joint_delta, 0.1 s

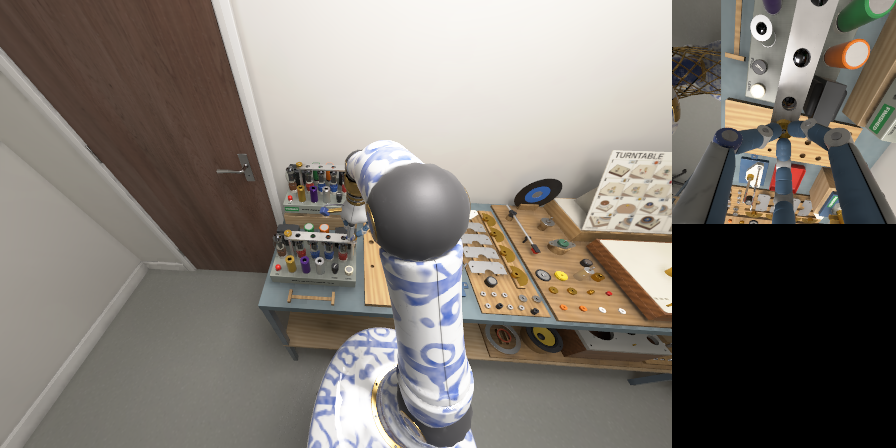R joints -42 21 -32 105 13 58 23, 473 123 1064, 1 0 -100, 95 -30 1, 10, tips 0 -12 144, 13 6 145, -12 7 145. Torso joints 590. Base. Head 3 48. Camera 16 155 1613, 67 4 -74, 5 -100 0

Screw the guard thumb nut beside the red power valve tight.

R474520465508527487681505t500521487i471484478m529484478 T499
